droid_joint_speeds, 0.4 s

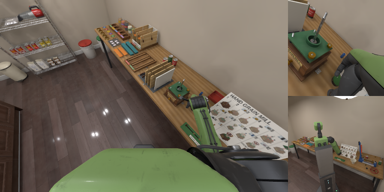R joints -4 26 115 -84 47, 444 -331 168, 0 0 -100, 78 -63 -1, 21, tips 15 21 124, 15 72 125, 6 44 74, -10 40 66. Torso joints 922. Base. Head 0 58. Camera 120 -1 803, 53 0 -85, 0 -100 0

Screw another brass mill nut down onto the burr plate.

[-0.01, 0.02, 0.00, 0.01, 0.01, 0.78, 0.000, 0.000, 0.000, 0.000, 0.000, 0.000, 0.000, 0.000, 0.000, 0.000, 0.000, 0.000, 0.000, 0.000, 0.000, -0.172, 0.00, 0.00]
